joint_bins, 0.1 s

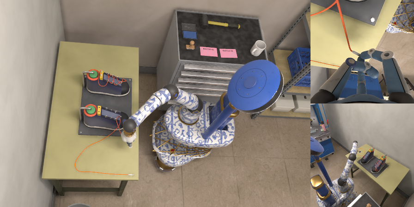R joints -7 38 45 69 -23 85 -122, 495 289 102, -6 1 -100, -98 17 6, 12, tips 0 28 101, 7 0 134, -7 0 134. Torso joints 350. Base. Camera 627 930 1962, -14 -44 -89, -99 -2 17

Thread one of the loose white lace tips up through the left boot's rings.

128 126 128 143 128 116 133 15 128 128 128 128 128 128 128 128 128 128 128 128 128
